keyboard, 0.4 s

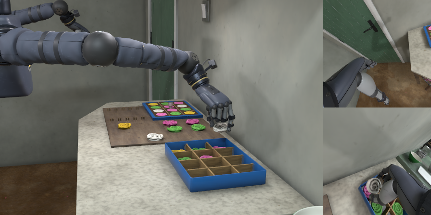R 183 343 1147, 9 99 9, 70 0 -72, 32, tips 15 14 125, 15 78 125, 6 45 63, -10 42 56, -22 42 51. L -390 171 1908, 0 100 0, -68 0 -73, 96, tips 15 12 123, 21 -106 124, 4 -106 125, -13 -107 122, -28 -104 102. Base. Camera 436, 0 24 97, 100 0 0

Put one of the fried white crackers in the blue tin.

R> d13 f14 s62 i2 e4 l2 x15
